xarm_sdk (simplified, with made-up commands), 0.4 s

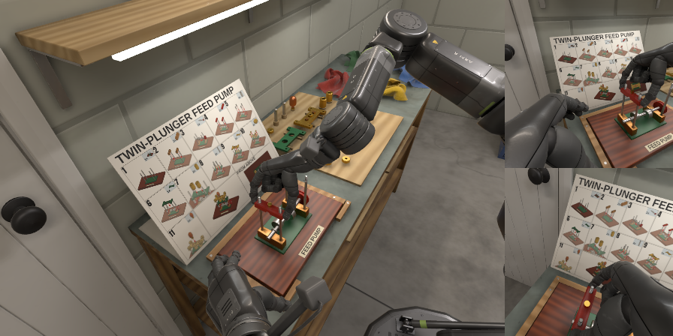R 539 -29 147, 14 40 -91, 94 -33 0, 43, tips 15 7 125, 15 87 125, 7 45 62, -10 42 56, -22 42 51. L 519 139 152, -13 -60 -79, -89 43 -18, 96, tips 15 12 123, 21 -106 124, 4 -106 125, -13 -107 122, -28 -104 102. Base. Camera 426 362 610, 26 -71 -65, -96 -28 -8
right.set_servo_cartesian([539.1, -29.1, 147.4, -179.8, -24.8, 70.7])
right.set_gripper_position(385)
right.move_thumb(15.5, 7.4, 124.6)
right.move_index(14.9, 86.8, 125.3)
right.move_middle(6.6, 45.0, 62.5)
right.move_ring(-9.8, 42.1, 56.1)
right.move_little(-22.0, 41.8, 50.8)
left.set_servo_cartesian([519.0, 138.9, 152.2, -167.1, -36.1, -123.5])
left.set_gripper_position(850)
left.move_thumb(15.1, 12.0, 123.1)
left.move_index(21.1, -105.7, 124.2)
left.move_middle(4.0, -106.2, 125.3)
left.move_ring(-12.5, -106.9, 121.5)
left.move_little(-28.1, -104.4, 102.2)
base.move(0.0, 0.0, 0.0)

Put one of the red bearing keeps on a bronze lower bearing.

right.set_servo_cartesian([539.5, -29.2, 94.5, -179.9, -24.8, 70.7])
right.set_gripper_position(250)
right.move_thumb(16.4, 24.5, 123.6)
right.move_index(16.0, 70.6, 124.8)
right.move_middle(6.6, 45.0, 62.4)
right.move_ring(-9.9, 42.2, 56.0)
right.move_little(-21.7, 41.8, 50.7)
left.set_servo_cartesian([519.4, 139.0, 151.8, -167.1, -36.1, -123.5])
base.move(-0.1, -0.2, 0.0)
